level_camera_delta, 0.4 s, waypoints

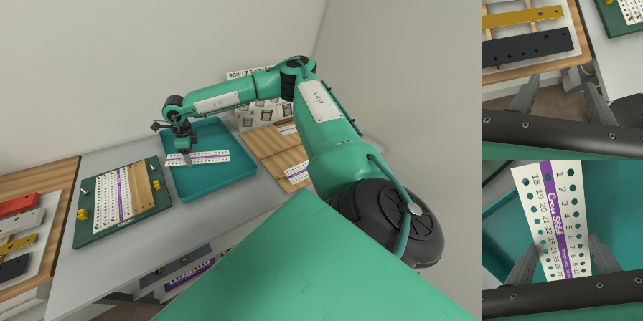R -205 464 459, -1 100 -1, -13 1 99, 67. L -596 410 -35, -5 79 61, 100 0 8, 60. Base. Head -39 46. Camera 1343, 0 73 69, 100 0 0

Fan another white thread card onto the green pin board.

R389500458501561499491 L500500500500500500500 B500500500
